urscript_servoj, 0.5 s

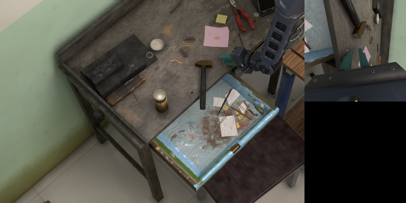R joints -75 41 -5 134 58 -51 87, 475 415 24, 80 22 -56, 54 14 83, 21. Camera -270 1259 1811, 40 -25 -88, -67 -73 -10
servoj([-1.3065, 0.7081, -0.0791, 2.3466, 1.0182, -0.8858, 1.5162])
rq_move(205)

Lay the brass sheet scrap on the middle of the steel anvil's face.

servoj([-1.3213, 0.7070, -0.0640, 2.3594, 1.0411, -0.8905, 1.5189])
rq_move(201)
